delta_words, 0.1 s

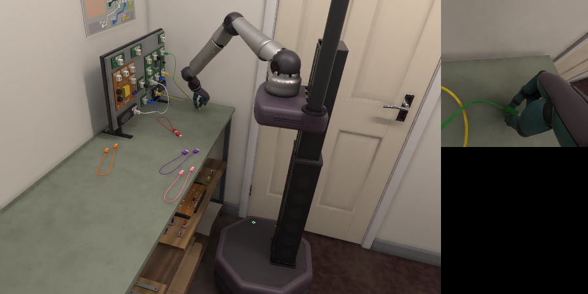R -73 794 1678, -19 98 6, 84 13 52, 1, tips 15 34 124, 17 54 125, 6 46 63, -10 43 56, -22 42 51. Base. Camera 1667, 4 53 85, 100 -7 0

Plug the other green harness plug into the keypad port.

R left 2 up 1 near 9 ccw 12 close 1t502511497i502489496m500499501r500500500l501500500 B500500500
